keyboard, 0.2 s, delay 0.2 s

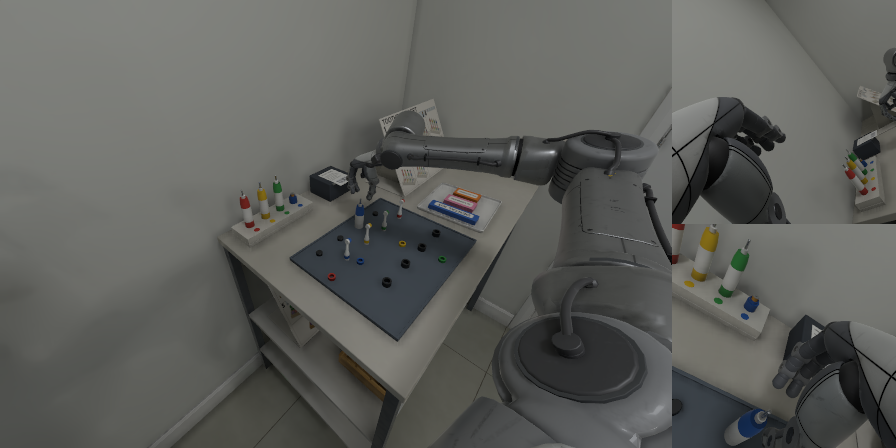R 77 412 698, -1 100 1, -65 -1 76, 39, tips 14 23 134, 26 78 135, 7 79 135, -11 43 71. L -460 180 222, 21 75 62, -29 66 -70, 104, tips 9 10 133, 25 -112 135, 6 -113 135, -11 -113 131. Base. Head -32 37. Camera 549, 0 61 80, 100 0 0

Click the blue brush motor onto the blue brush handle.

R> f9
